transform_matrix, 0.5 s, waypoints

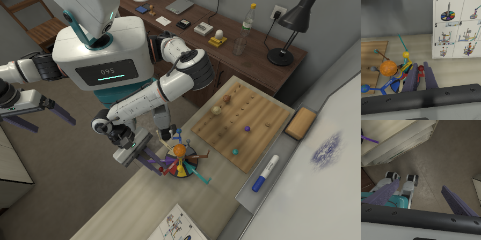R 283 -233 275, 0 0 -100, 0 -100 0, 128. L 500 123 181, 49 46 -74, 68 -73 0, 18. Base. Camera 636 200 785, -47 5 -88, 19 98 -5
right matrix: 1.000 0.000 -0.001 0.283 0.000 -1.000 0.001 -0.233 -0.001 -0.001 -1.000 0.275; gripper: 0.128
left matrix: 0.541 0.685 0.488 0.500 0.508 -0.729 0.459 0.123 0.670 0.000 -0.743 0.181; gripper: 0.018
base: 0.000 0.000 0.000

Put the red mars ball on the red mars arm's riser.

right matrix: 1.000 0.001 0.005 0.283 0.001 -1.000 0.001 -0.234 0.005 -0.001 -1.000 0.275
left matrix: 0.541 0.684 0.489 0.499 0.508 -0.729 0.458 0.123 0.670 0.001 -0.743 0.181; gripper: 0.033
